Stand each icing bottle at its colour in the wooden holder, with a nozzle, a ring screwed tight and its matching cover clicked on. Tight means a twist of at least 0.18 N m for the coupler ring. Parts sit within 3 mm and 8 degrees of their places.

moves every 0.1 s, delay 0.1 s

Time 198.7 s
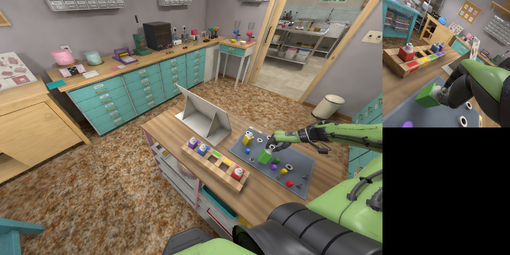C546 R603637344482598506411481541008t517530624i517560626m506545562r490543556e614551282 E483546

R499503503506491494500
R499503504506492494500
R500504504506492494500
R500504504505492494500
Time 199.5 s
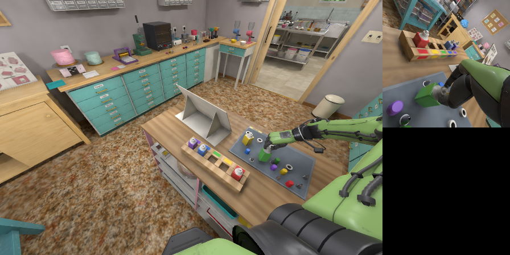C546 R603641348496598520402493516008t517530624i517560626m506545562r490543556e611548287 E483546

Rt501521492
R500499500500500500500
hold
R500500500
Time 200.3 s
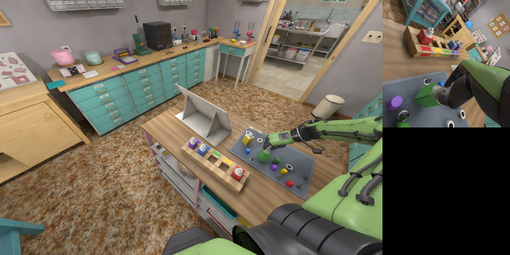C546 R603642348498597524401495511008t517530624i517560626m506545562r490543556e612548287 E483546

R499505498502500500500
R499504498501502500500
R500503499500502500500
hold
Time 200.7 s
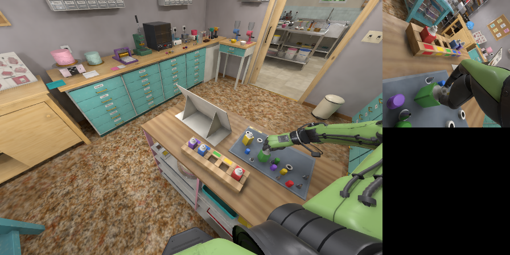C546 R603645347499596528401496511008t516530624i517560626m506545562r490543556e613550285 E483546

hold
hold
Rt501510497i501489496
Rt500501500i500500501
Rt500499500i500502500
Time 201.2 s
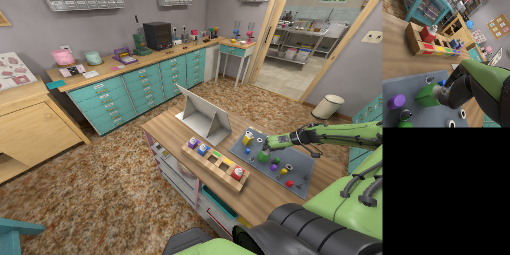C546 R603645348499596528401496512008t516529624i517560626m506545562r490543556e613550285 E483546

Rt500498500i500503500
Rt500497500i500503499
R499500500t500492500i500510499m500500502r500499502
Rt499489500i499512499m500499506r500498506
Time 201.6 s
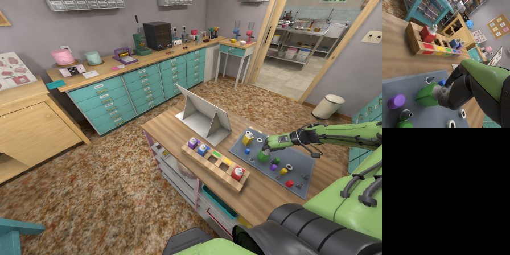C546 R603645347499596528401496512013t516527624i517564626m506545562r490543556e613550285 E483546

Rt499493500i499510500m500500507r500498508
Rm500500506r500498506
Rm500500506r500499504
Rm500499505r500500503
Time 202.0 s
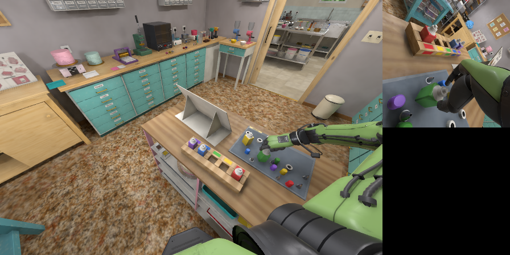C546 R603645347499596528401496512027t515518624i516576626m506545570r490540563e613550285 E483546

hold
hold
R500494500500494500500
R500488501500489500500
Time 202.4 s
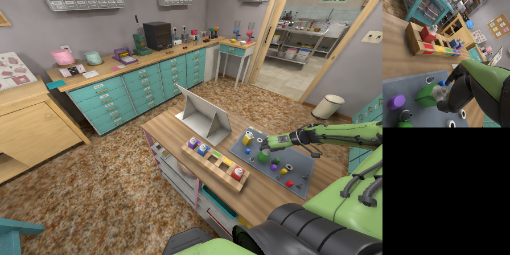C546 R603645347499596528401496511026t515518624i516576626m506544574r490540566e613550285 E483546

R500485501500486500500
R500484500500485500500
R501483500500485500500
R501484500500486500500
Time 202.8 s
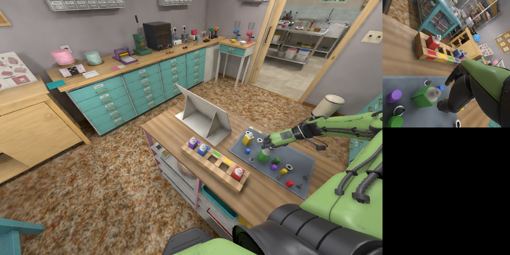C546 R603638348493596527401496490026t515518624i516576626m506544574r490540566e610547289 E483546

R500491499499491500500
hold
R500499500
hold
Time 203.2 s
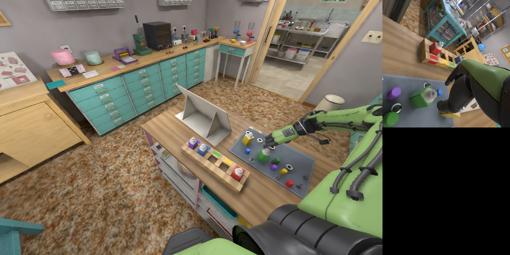C546 R603635347490596526402496479026t515518624i516576626m506544574r490540566e608545293 E483546

hold
B500500491
B500500474
R501500499 B500500456
B500500442
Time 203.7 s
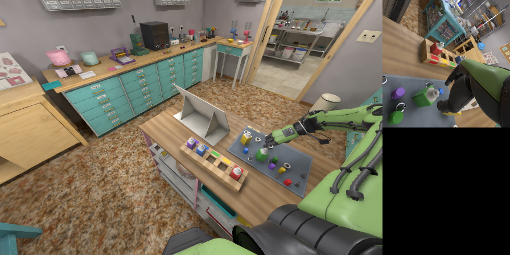C546 R603635347491596526402496479026t515518624i516576626m506544574r490540566e608545292 E483546

R502500498 B500500435
B500500433
B500500439
B500500449
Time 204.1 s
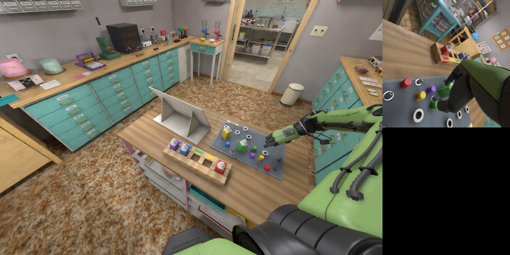C546 R603635347490596526402496480026t515518624i516576626m506544574r490540566e608545293 E483546

B500500465
B500500483
R498500501
R497500502
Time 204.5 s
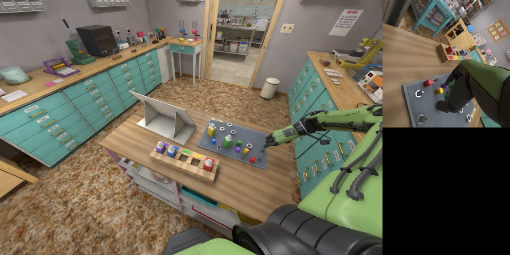C546 R603635347490596526402496480026t515518624i516576626m506544574r490540566e608545293 E483546

hold
hold
hold
hold
